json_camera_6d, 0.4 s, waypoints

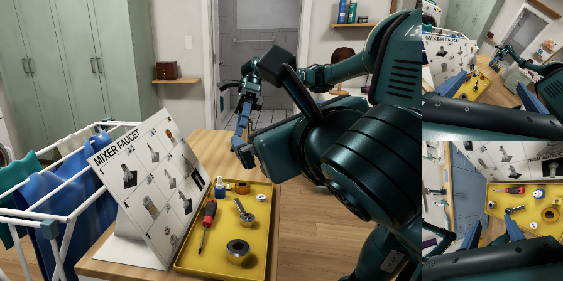R 84 -35 826, -23 89 -40, -13 38 91, 50. L 91 -19 394, -10 -17 98, 92 -40 2, 110. Base. Camera 508, -3 -93 -36
{"right": {"position": [0.084, -0.035, 0.826], "rotation": [-0.965, -0.261, -0.032, -0.134, 0.383, 0.914], "gripper": 0.050}, "left": {"position": [0.091, -0.019, 0.394], "rotation": [-0.386, -0.902, -0.192, 0.917, -0.398, 0.025], "gripper": 0.110}, "base": [0.000, 0.000, 0.000]}

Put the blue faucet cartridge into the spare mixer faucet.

{"right": {"position": [0.074, 0.037, 0.827], "rotation": [-0.964, -0.095, 0.247, 0.233, 0.139, 0.963], "gripper": 0.050}, "left": {"position": [0.091, -0.019, 0.394], "rotation": [-0.386, -0.902, -0.192, 0.917, -0.398, 0.025], "gripper": 0.110}, "base": [0.000, 0.000, 0.000]}
